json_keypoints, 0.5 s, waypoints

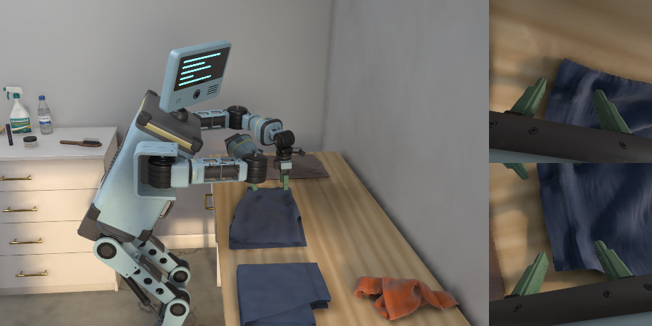R 434 121 871, 40 -1 -91, 0 -100 1, 70. L 570 125 868, 5 0 -100, 1 -100 0, 70. Base. Camera 187 -1794 1772, 10 92 -38, 99 -10 1
{"right": {"points": [385.2, 122.6, 980.9, 433.6, 166.4, 870.5, 433.9, 75.9, 871.8]}, "left": {"points": [564.2, 124.0, 987.4, 570.5, 79.6, 867.3, 569.8, 169.5, 867.7]}, "base": [0.0, 0.0, 0.000]}

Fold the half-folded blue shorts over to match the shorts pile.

{"right": {"points": [383.4, 131.5, 989.5, 431.8, 175.3, 879.2, 432.2, 84.9, 880.5]}, "left": {"points": [564.6, 132.8, 995.8, 570.6, 88.5, 875.7, 569.8, 178.5, 876.2]}, "base": [-0.1, -0.1, 0.000]}
